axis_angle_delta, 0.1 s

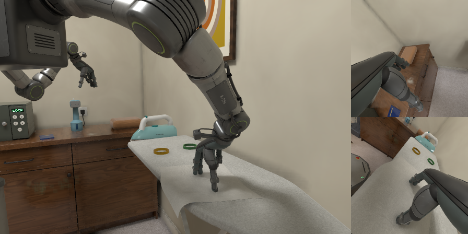R 224 -629 896, 1 1 -100, 78 63 1, 113, tips 20 -6 148, 28 124 148, 8 125 149, -12 48 78, -26 46 71. L 729 266 1195, 0 0 -100, -100 0 0, 114, tips 18 13 147, 25 -124 148, 5 -124 149, -15 -125 145, -33 -123 122. Camera -483 -795 1205, 92 35 -15, 35 -93 -1

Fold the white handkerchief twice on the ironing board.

right position: -3.5 -0.9 -0.4; rotation: 0.01 0.01 -1.00 2.5; gripper: 11.4; thumb: 0.3 -0.3 0.0; index: -0.1 0.0 0.0; middle: 0.0 -0.4 0.1; ring: 0.0 0.0 0.0; little: 0.0 0.0 0.0
left position: 0.0 -0.1 0.0; rotation: -0.10 -0.99 0.04 0.1
